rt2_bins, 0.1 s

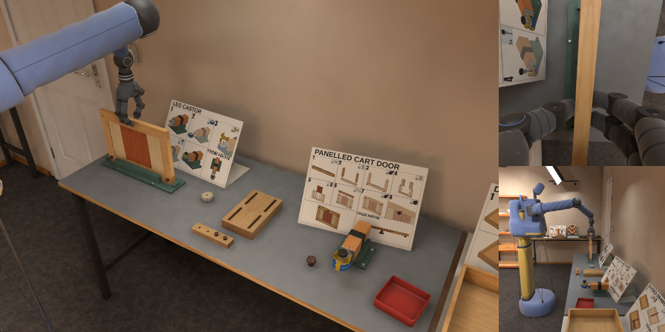R 814 32 278, -4 0 -100, -100 -2 4, 14, tips 0 -18 175, 15 19 178, -15 19 178. Base. Camera -260 -1311 1101, 69 48 -54, 56 -83 -2

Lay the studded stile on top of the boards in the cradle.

0 128 128 128 128 128 128 255 128 128 129 128 128 128 128 128 128 128 128 128
